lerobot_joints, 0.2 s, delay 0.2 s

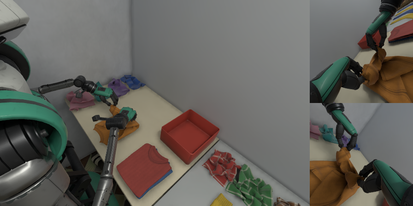R joints 7 30 -39 124 15 -50 12, 409 -1 105, 26 20 -94, 73 60 33, 0, tips 16 42 123, 21 58 125, 4 57 125, -13 52 122, -27 54 109. L joints -11 38 -7 128 49 -48 -18, 407 147 110, 24 -21 -95, -72 62 -32, 0, tips 16 -45 122, 21 -60 125, 4 -56 124, -13 -54 122, -27 -56 109. Torso joints 310. Base. Camera 110 -499 707, 55 54 -63, 74 -67 8
{"right_j1.pos": 7.5, "right_j2.pos": 29.6, "right_j3.pos": -38.6, "right_j4.pos": 124.0, "right_j5.pos": 15.4, "right_j6.pos": -50.4, "right_j7.pos": 12.2, "right_grip.pos": 0, "right_thumb_x.pos": 15.9, "right_thumb_y.pos": 42.4, "right_thumb_z.pos": 122.6, "right_index_x.pos": 21.0, "right_index_y.pos": 57.7, "right_index_z.pos": 125.3, "right_middle_x.pos": 4.3, "right_middle_y.pos": 57.4, "right_middle_z.pos": 125.0, "right_ring_x.pos": -12.5, "right_ring_y.pos": 51.7, "right_ring_z.pos": 121.5, "right_little_x.pos": -27.2, "right_little_y.pos": 54.2, "right_little_z.pos": 109.4, "left_j1.pos": -11.3, "left_j2.pos": 37.6, "left_j3.pos": -6.9, "left_j4.pos": 127.5, "left_j5.pos": 49.2, "left_j6.pos": -48.1, "left_j7.pos": -17.6, "left_grip.pos": 0, "left_thumb_x.pos": 16.2, "left_thumb_y.pos": -44.8, "left_thumb_z.pos": 121.6, "left_index_x.pos": 21.3, "left_index_y.pos": -59.9, "left_index_z.pos": 125.4, "left_middle_x.pos": 3.8, "left_middle_y.pos": -56.3, "left_middle_z.pos": 123.9, "left_ring_x.pos": -12.7, "left_ring_y.pos": -54.0, "left_ring_z.pos": 121.6, "left_little_x.pos": -27.2, "left_little_y.pos": -56.1, "left_little_z.pos": 109.4, "t1.pos": 309.6, "forward.pos": 0.0, "left.pos": 0.0, "turn_left.pos": 0.0}

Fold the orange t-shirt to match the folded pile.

{"right_j1.pos": -3.3, "right_j2.pos": 31.5, "right_j3.pos": -37.8, "right_j4.pos": 124.5, "right_j5.pos": 7.2, "right_j6.pos": -36.8, "right_j7.pos": 13.4, "right_grip.pos": 0, "right_thumb_x.pos": 16.9, "right_thumb_y.pos": 55.1, "right_thumb_z.pos": 117.5, "right_index_x.pos": 20.3, "right_index_y.pos": 47.5, "right_index_z.pos": 121.4, "right_middle_x.pos": 4.6, "right_middle_y.pos": 52.6, "right_middle_z.pos": 122.9, "right_ring_x.pos": -12.5, "right_ring_y.pos": 51.7, "right_ring_z.pos": 121.5, "right_little_x.pos": -27.0, "right_little_y.pos": 54.1, "right_little_z.pos": 109.4, "left_j1.pos": -23.5, "left_j2.pos": 39.0, "left_j3.pos": -5.1, "left_j4.pos": 127.5, "left_j5.pos": 55.2, "left_j6.pos": -32.9, "left_j7.pos": -27.5, "left_grip.pos": 0, "left_thumb_x.pos": 16.9, "left_thumb_y.pos": -54.0, "left_thumb_z.pos": 117.8, "left_index_x.pos": 20.6, "left_index_y.pos": -49.1, "left_index_z.pos": 121.4, "left_middle_x.pos": 4.0, "left_middle_y.pos": -54.9, "left_middle_z.pos": 123.6, "left_ring_x.pos": -12.7, "left_ring_y.pos": -54.0, "left_ring_z.pos": 121.6, "left_little_x.pos": -27.2, "left_little_y.pos": -56.1, "left_little_z.pos": 109.4, "t1.pos": 309.6, "forward.pos": 0.0, "left.pos": -0.2, "turn_left.pos": 0.0}
